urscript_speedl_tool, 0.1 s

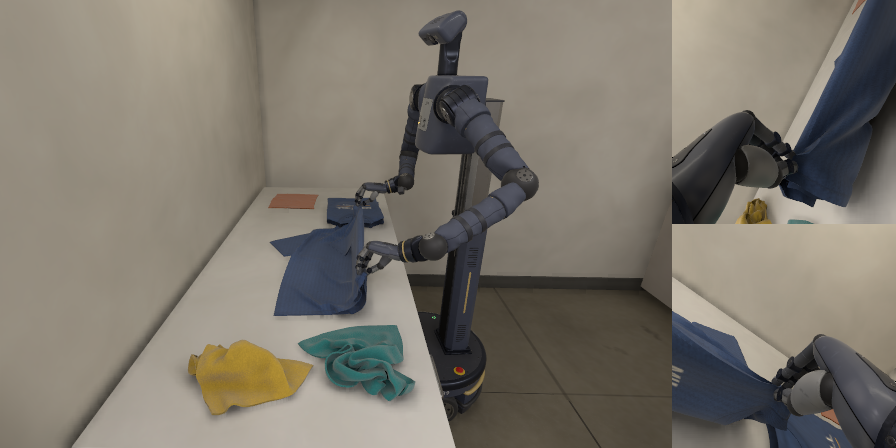R 104 539 1558, -57 82 2, -82 -57 4, 0, tips 11 37 125, 21 51 126, 3 52 128, -12 47 122, -27 49 109. L 83 539 962, -57 82 2, 65 47 -60, 0, tips 18 -39 125, 22 -54 127, 2 -50 126, -13 -47 122, -28 -49 110. Base. Camera 1487, 0 38 93, 100 0 0

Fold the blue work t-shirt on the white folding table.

speedl(in_tool([-0.004, -0.086, 0.014, 0.00, 0.00, 0.00]), a=5) # right
rq_move(255) # right
set_thumb([0.000, 0.000, 0.000]) # right
set_index([0.000, 0.000, 0.000]) # right
set_middle([0.000, 0.000, 0.000]) # right
set_ring([0.000, 0.000, 0.000]) # right
set_little([0.000, 0.000, 0.000]) # right
speedl(in_tool([0.049, 0.058, 0.008, 0.00, 0.00, 0.00]), a=5) # left
rq_move(255) # left
set_thumb([0.000, 0.000, 0.000]) # left
set_index([0.000, 0.000, 0.000]) # left
set_middle([0.000, 0.000, 0.000]) # left
set_ring([0.000, 0.000, 0.000]) # left
set_little([0.000, 0.000, 0.000]) # left
set_base([0.000, 0.000, 0.00])
